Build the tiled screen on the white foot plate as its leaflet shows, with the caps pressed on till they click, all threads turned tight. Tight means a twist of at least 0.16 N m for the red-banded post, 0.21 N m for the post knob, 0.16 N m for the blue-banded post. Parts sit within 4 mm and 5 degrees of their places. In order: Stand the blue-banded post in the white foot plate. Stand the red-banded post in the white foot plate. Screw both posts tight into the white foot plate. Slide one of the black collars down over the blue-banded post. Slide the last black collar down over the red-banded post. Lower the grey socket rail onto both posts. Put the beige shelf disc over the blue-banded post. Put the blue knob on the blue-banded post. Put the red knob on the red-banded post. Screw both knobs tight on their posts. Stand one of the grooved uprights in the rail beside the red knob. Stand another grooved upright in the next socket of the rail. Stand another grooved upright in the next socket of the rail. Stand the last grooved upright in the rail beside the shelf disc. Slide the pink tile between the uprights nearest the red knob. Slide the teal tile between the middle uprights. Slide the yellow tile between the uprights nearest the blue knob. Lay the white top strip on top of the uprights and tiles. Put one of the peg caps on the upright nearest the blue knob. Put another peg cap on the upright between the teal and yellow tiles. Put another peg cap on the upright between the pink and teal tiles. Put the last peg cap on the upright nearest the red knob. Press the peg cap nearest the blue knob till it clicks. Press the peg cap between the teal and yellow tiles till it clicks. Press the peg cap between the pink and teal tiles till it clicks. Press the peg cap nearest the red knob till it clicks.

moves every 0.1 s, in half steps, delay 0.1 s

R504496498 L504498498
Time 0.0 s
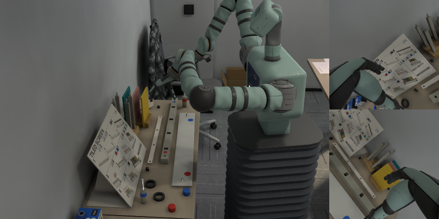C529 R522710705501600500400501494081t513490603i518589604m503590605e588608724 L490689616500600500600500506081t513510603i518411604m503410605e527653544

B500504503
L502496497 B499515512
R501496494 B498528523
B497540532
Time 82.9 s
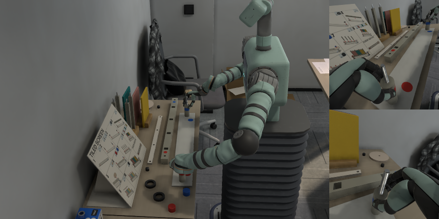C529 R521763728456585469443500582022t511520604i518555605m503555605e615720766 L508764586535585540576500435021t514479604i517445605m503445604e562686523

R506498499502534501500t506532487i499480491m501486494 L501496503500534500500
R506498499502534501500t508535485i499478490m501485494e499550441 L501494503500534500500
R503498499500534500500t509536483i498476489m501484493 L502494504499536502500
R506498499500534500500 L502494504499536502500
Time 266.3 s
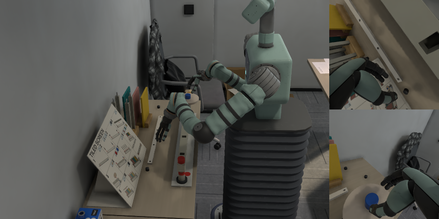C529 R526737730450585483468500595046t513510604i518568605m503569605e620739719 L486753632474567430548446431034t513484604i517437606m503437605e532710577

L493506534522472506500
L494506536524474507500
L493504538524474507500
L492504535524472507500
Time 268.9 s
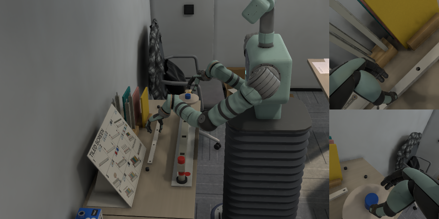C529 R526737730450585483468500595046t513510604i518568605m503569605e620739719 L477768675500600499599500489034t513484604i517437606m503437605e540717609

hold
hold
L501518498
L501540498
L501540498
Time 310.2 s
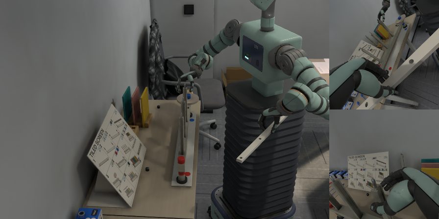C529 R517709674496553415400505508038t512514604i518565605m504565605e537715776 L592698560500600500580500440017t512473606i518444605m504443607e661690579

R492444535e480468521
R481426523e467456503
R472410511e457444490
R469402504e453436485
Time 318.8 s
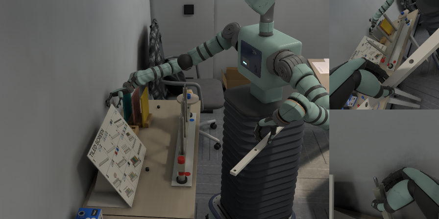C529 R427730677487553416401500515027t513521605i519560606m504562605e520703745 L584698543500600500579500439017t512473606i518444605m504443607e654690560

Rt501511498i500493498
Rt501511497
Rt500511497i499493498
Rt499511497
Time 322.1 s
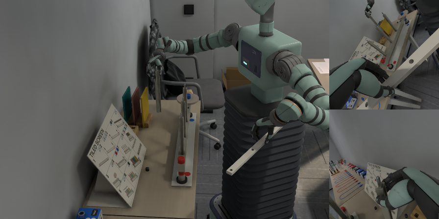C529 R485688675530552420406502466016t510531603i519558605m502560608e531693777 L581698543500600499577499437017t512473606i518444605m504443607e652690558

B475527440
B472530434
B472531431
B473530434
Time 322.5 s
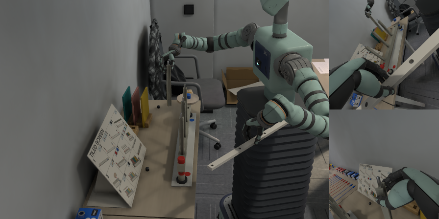C529 R498687689517552416402502481016t510531603i519558605m502560608e563693783 L573698543500600500567500426017t512473606i518444605m504443607e643690545

B475527441
B479522450
B485516463
B491509479
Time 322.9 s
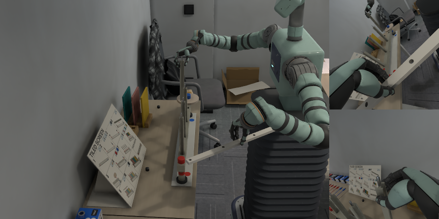C529 R518687702499552415400502502016t510531603i519558605m502560608e595693782 L560698544500600500549500413017t512473606i518444605m504443607e630690534

hold
hold
hold
hold
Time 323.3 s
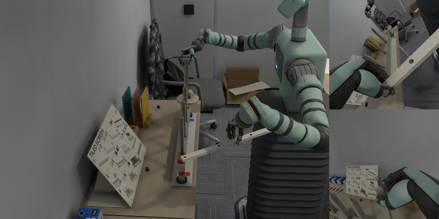C529 R521687705496552415400502506016t510531603i519558605m502560608e602693781 L557698546500600500546500411017t512473606i518444605m504443607e627690532

hold
hold
hold
hold
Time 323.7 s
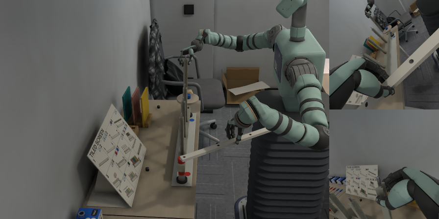C529 R521687705496552415400502506016t510531603i519558605m502560608e602693781 L557698545500600500546500411017t512473606i518444605m504443607e628690532

hold
R499514506
R499532506
R499542506
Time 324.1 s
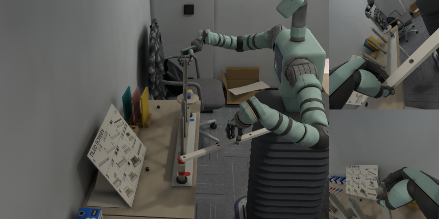C529 R520689705496552415400502506016t510531603i519558605m502560608e602694781 L557698546500600500546500411017t512473606i518444605m504443607e628690532

R501546506
R502542504
R501532503
R501516503
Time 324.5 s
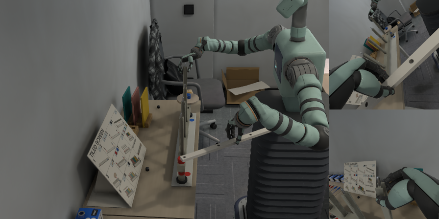C529 R520699706496552415400502506016t510531603i519558605m502560608e605699780 L557698545500600500546500411017t512473606i518444605m504443607e628690532

hold
hold
hold
R504496500504504498500
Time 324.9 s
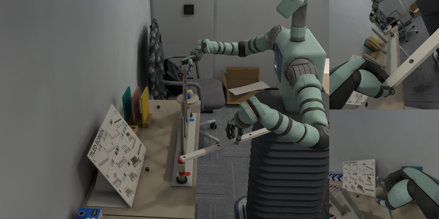C529 R520702706496552415400502506016t510531603i519558605m502560608e605700779 L557698545500600500546500411017t512473606i518444605m504443607e628690532

R508494498506508494500
R508494498508508495500
R508496498508508495500
R508494498508508495500
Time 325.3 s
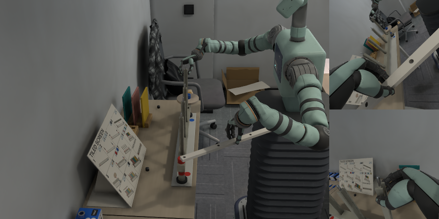C529 R520701706494555417401504510016t510531603i519558605m502560608e605698780 L557698545500600500546500411017t512473606i518444605m504443607e628690532

R507494500507508497500
hold
hold
hold
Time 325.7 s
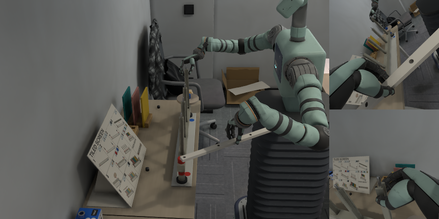C529 R521701705491559420401506516016t510531603i519558605m502560608e604697781 L557698545500600500546500411017t512473606i518444605m504443607e628690532

R503498502500506500500
R504498500502512501500
R504496500501512503500
R503496502501512503500
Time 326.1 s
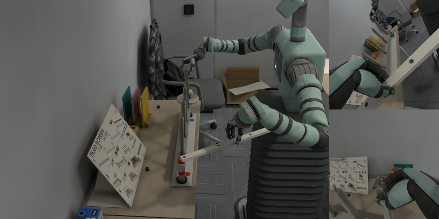C529 R521701705487560421402506520016t510531603i519558605m502560608e604697780 L557698546500600500546500411017t512473606i518444605m504443607e628690532

hold
hold
hold
R502504501
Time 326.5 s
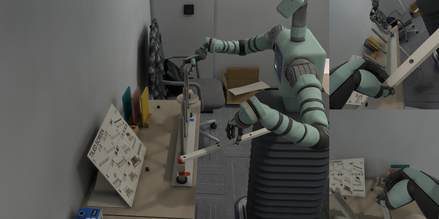C529 R521701705482560422403505525016t510531603i519558605m502560608e605699780 L557698545500600500546500411017t512473606i518444605m504443607e628690532

R503510502
R503512502
R503514502
R503520502
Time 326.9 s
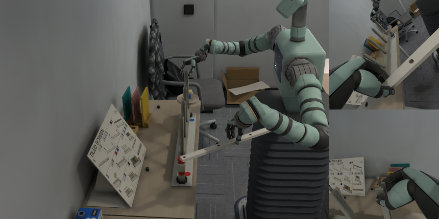C529 R521703705482560422403505525016t510531603i519558605m502560608e606700780 L557698545500600500546500411017t512473606i518444605m504443607e628690532

R502524501
R502524501
R503522502
R503512502
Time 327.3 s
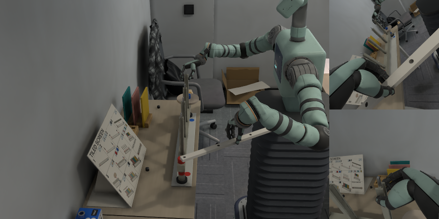C529 R521709705483560422403505525016t510531603i519558605m502560608e607703779 L557698545500600500546500411017t512473606i518444605m504443607e628690532

hold
hold
hold
R501500503t501508498i499494499m500497500
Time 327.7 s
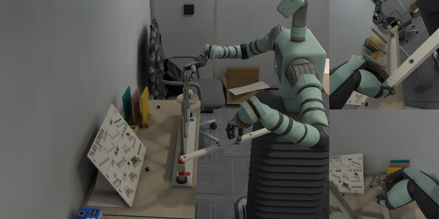C529 R521711705482560422403505525016t511531603i519558605m502560608e608704778 L557698545500600500546500411017t512473606i518444605m504443607e628690532

R502500501t500503500i500498500m500499500
Rt500499500i500501500m500501500
Ri500501500m500502500
Rt500498500i500502500
Rt500498500i500502500m500503500
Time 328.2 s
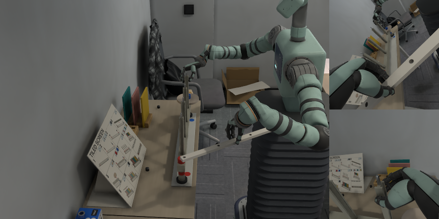C529 R521711705482560422403505525019t511529604i519559605m502561608e608704778 L557698545500600500546500411017t512473606i518444605m504443607e627690532

Rt500492500i500506500m500505499
Rt500487500i499509500m501505498
Rt501488500i499506500m501503498
Ri499501500m501500498
Ri499498500m500499499
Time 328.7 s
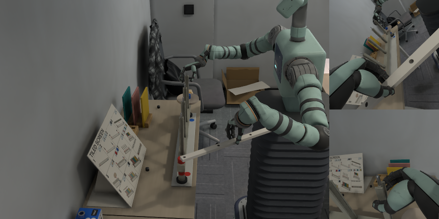C529 R521711705482560422403505525037t512518604i518567605m503567606e608704778 L557698545500600500546500411017t512473606i518444605m504443607e628690532

hold
R503496507t500499500
R506484520
R507472535
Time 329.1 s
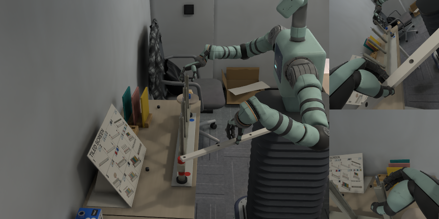C529 R521711705482560422403505525039t512514604i517566605m503566605e608704779 L557698545500600500546500411017t512473606i518444605m504443607e628690532

R494476541506502501500
R473486540515502502500
R450502532525504501500
R434516520532504501500
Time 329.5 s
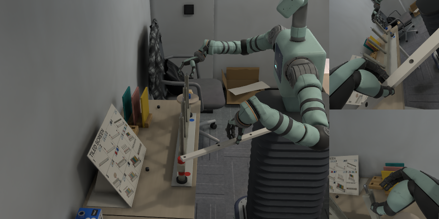C529 R519707713481564425404503526039t512514604i517566605m503566605e608698782 L558698546500600500546500411017t512473606i518444605m504443607e628690532

R432520512535502500500
R436520508536502499500
R446520504538502495500
R452518501536500494500
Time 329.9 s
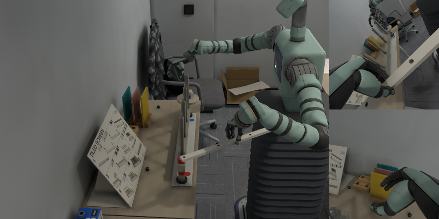C529 R503712717481581444404496528039t512514604i517566605m503566605e596694776 L557698545500600500546500411017t512473606i518444605m504443607e628690532

R457516497535498493500
R465514492534496490500
R470512491535496489500
R474508489535494489500
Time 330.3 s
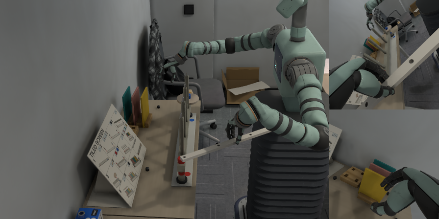C529 R494717717487594467403495525039t512514604i517566605m503566605e584689767 L557698545500600500546500411017t512473606i518444605m504443607e628690532

R481506486532494489500
R487504487530494490500
R492500490524494491500
R497498493516496493500
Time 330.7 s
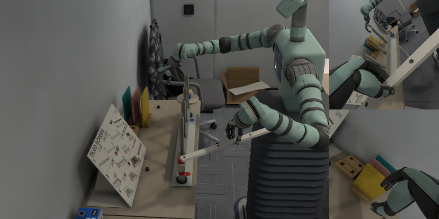C529 R489720715497600492402498519039t512514604i517566605m503566605e575685756 L557698545500600500546500411017t512473606i518444605m504443607e628690532

hold
R502496501503500499500
hold
hold
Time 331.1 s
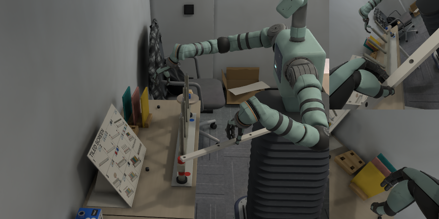C529 R488720714500600499402500517039t512514604i517566605m503566605e573683753 L557698545500600500546500411017t512473606i518444605m504443607e628690532

hold
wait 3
B502500500
B512500500
B526499500
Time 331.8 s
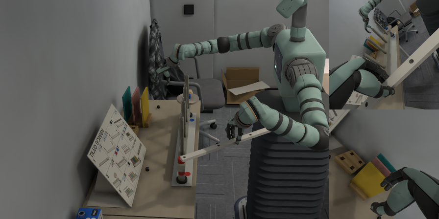C529 R488719714500600500402500517039t512514604i517566605m503566605e572683753 L557698545500600500546500411017t512473606i518444605m504443607e627690532

R491504504 B539499500
B548499499
B552498499
B551498500
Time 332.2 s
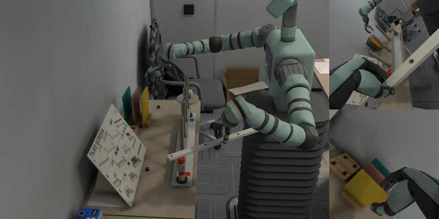C529 R473719716500600500402500518039t512514604i517566605m503566605e557683754 L542698547499600500546500411017t512473606i518444605m504443607e611690534

R508494502 B545499500
B534499499
B520499500
hold
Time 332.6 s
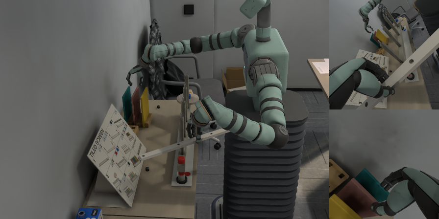C529 R451721719501600500402501518039t512514604i517566605m503566605e538683758 L520699550500600500546500411017t512473606i518444605m504443607e592690536

hold
hold
hold
hold
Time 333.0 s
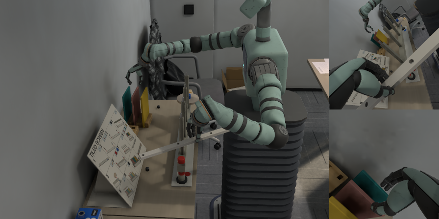C529 R452719719499600500402500518039t512514604i517566605m503566605e536683758 L521698550499600500546500411017t512473606i518444605m504443607e591690537

hold
hold
hold
hold
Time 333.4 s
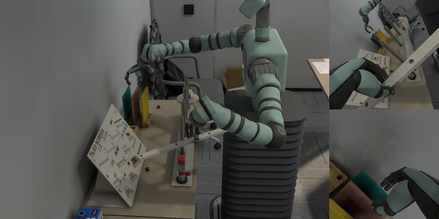C529 R450720719500600500402500518039t512514604i517566605m503566605e535683757 L519698550500600500546500411017t512473606i518444605m504443607e590690537

R506508501t501504500i500495500m500496500
R502522501m500495500
R502524501t500504500i500495500m500495500
R502520501t500501500i500499500m500499500
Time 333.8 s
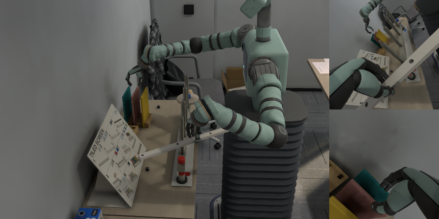C529 R451721719500600500402500518035t512516604i517563605m503564605e536684757 L520698550500600500546500411017t512473606i518444605m504443607e590690537

R502510501t500505499i500496499m500499499
Rt500499500i500499500m501500500
Rt500503500i500497500m500498500
Rt500500501i500501501
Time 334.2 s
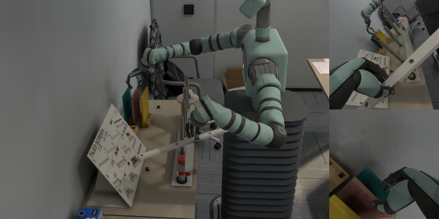C529 R451725719500600500402500518027t513520604i517558605m503561605e536686757 L520698550500600500546500411017t512473606i518444605m504443607e590690537

R502502504t500503500i500498500m500499500
R501522503t500500501i500501500 L501496503
R498540503t500499500
R499542502
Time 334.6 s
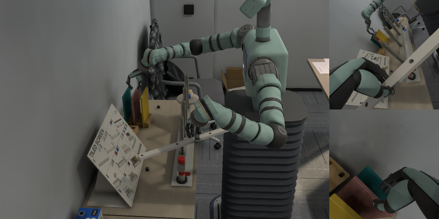C529 R451726719500600500402500518025t513521604i517558605m503559605e536687756 L520698550500600500546500411017t512473606i518444605m504443607e590690537

R502534501
R503518502
hold
R503498502
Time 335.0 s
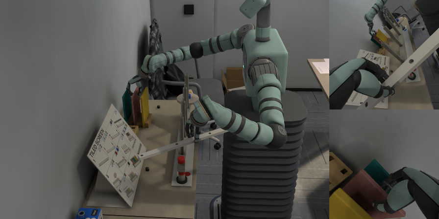C529 R450735719500600500402500518027t513519604i517559605m504559605e537690755 L520698550500600500546500411017t512473606i518444605m504443607e590690537

hold
Rt501506500i500494500m500494500
Rt501511500i501494500m499493501
Rt501511500i501494500m500493501
Ri500494500m500493500
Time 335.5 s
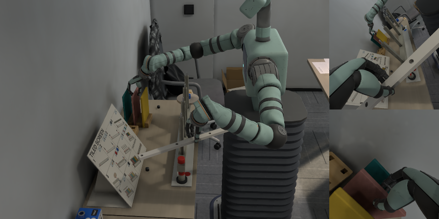C529 R450736719500600500402500518019t513524604i518555606m503555605e537690755 L520698550500600500546500411017t512473606i518444605m504443607e590690537

Rt500504500i500494500m500493499
Ri500494500m500494499
Rt500504500i500494500m500492499
Rt500507499i499494499m501492498
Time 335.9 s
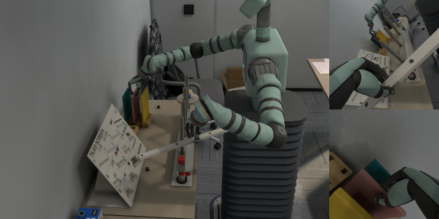C529 R450736719500600500402500518007t514529605i518549606m503549606e537690755 L520698550500600500546500411017t512473606i518444605m504443607e590690537

Rt500511498i499491498m501491498
Rt500514496i499492497m501490496
Rt499515495i499492497m500490494
Rt499514495m500493495
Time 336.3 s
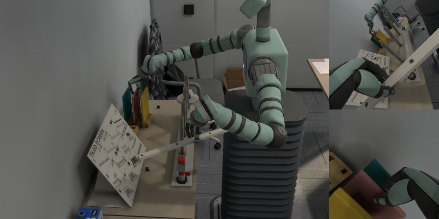C529 R450735719500600500402500518005t513528606i518546606m504546607e537690755 L520698550500600500546500411017t512473606i518444605m504443607e590690537

hold
R503494502
R503474502
R502448504
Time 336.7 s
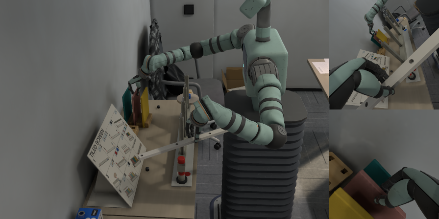C529 R450735719500600500402500518005t513528606i517546606m503546606e537690755 L520698550500600500546500411017t512473606i518444605m504443607e590690537

R503420502
R503400499
R504392500
R506388499e486444503
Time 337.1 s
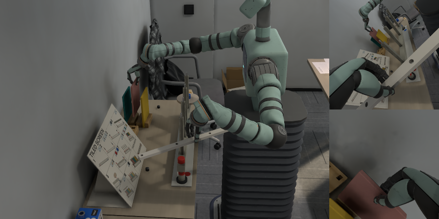C529 R450717719500600500402500518005t513528606i517546606m503545605e536684757 L520698550500600500546500411017t512473606i518444605m504443607e590690537

R505388496e487440499
R505390496
R506388499
R506388499
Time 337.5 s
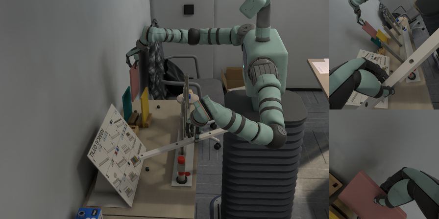C529 R451692718500600500402500518005t513528606i517546606m503545605e533671757 L520698550500600500546500411017t512473606i518444605m504443607e590690537

R507390497
R508390495
R511390490499498502500
R516394482
